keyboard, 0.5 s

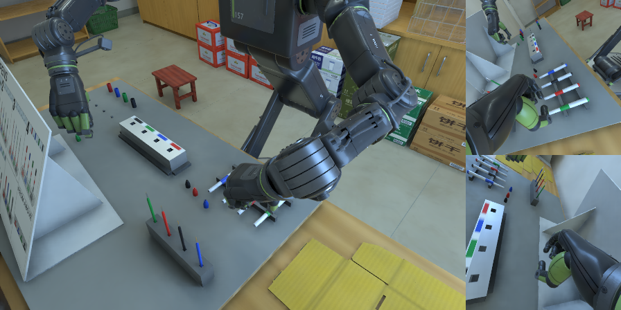R -354 434 589, 0 100 1, 32 1 -95, 9, tips 18 30 106, 18 65 107, 6 43 74, -10 40 66, -22 39 60. L 30 465 387, 9 99 13, 79 1 -62, 6, tips 17 -30 105, 18 -60 105, 6 -43 73, -10 -40 65, -22 -39 59. Base. Camera 1361, -2 66 75, 100 3 0

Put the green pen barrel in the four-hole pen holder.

R> a1 L> d10 f24 s3 e4 z3 thumb 0 0 2 index -1 -5 3 middle 0 0 1 ring 0 0 1 little 1 0 1
